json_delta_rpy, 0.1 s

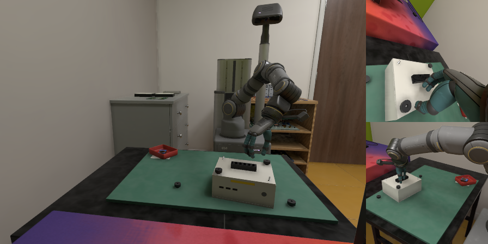R 559 52 783, 0 0 -100, 49 -87 0, 32, tips 13 17 104, 20 61 105, 6 62 105. Base. Camera 1182 -65 1010, -96 -19 -21, -20 98 0

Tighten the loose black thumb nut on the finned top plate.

{"arm": {"position": {"x": -0.4, "y": 3.6, "z": -0.5}, "rotation": {"roll": 0.0, "pitch": 0.0, "yaw": 4.0}}}
